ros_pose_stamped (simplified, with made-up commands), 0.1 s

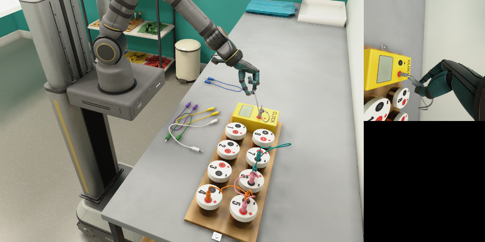R 555 84 183, 32 -46 -83, 82 58 0, 3, tips 14 27 105, 13 48 106, 6 37 54. Base. Camera 659 -774 730, -30 71 -63, 92 38 -1
pose: {position: {x: 0.5550, y: 0.0842, z: 0.1831}, orientation: {x: 0.440, y: 0.849, z: -0.135, w: 0.260}}
gripper: {position: 0.0033}
thumb: {thumb_x: 0.0135, thumb_y: 0.0266, thumb_z: 0.1046}
index: {index_x: 0.0133, index_y: 0.0476, index_z: 0.1059}
middle: {middle_x: 0.0057, middle_y: 0.0374, middle_z: 0.0539}
base: {forward: 0.0000, left: 0.0000, turn_left: 0.000}

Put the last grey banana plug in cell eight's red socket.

pose: {position: {x: 0.5926, y: 0.0385, z: 0.1883}, orientation: {x: 0.382, y: 0.813, z: -0.183, w: 0.399}}
gripper: {position: 0.0000}
thumb: {thumb_x: 0.0145, thumb_y: 0.0356, thumb_z: 0.1021}
index: {index_x: 0.0153, index_y: 0.0381, index_z: 0.1024}
middle: {middle_x: 0.0057, middle_y: 0.0374, middle_z: 0.0540}
base: {forward: 0.0000, left: -0.0001, turn_left: 0.000}
